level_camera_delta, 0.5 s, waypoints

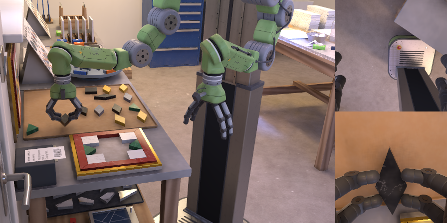R -356 640 1359, 0 100 0, 98 0 20, 24, tips 18 -21 130, 18 20 131, -18 20 131, -18 -20 131. L 155 544 1153, 0 100 0, -76 0 65, 126, tips 18 74 147, 18 -74 147, -18 -74 147, -18 74 147. Base. Camera 682, 2 40 92, 100 -5 0

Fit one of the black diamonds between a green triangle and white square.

R594487379500570500485t500506497i500487494m500487493r500513493 L500500500500500500500 B500500500
